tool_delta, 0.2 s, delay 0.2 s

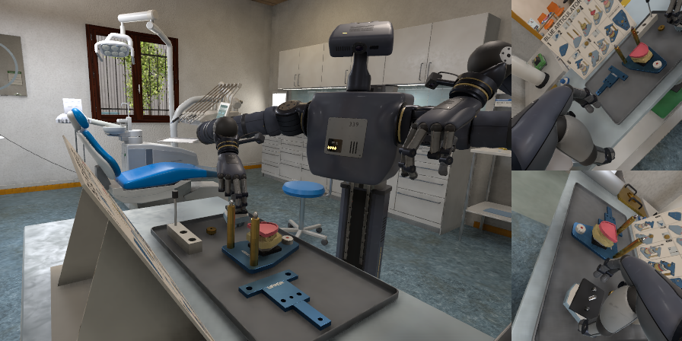R -44 261 832, 0 100 0, 27 0 -96, 73, tips 15 3 124, 24 90 125, 6 91 125, -10 41 66, -21 39 59. L 319 103 566, 0 100 0, 93 0 36, 68, tips 15 -5 125, 24 -88 125, 6 -88 126, -10 -40 66, -22 -39 59. Camera 330, 1 20 98, 100 -3 0

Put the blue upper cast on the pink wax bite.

R500500514t500500500i500499500m500500500r500500499l501500500 L500500500500500500501t500500500i500500500m500499500r500500500l500500499
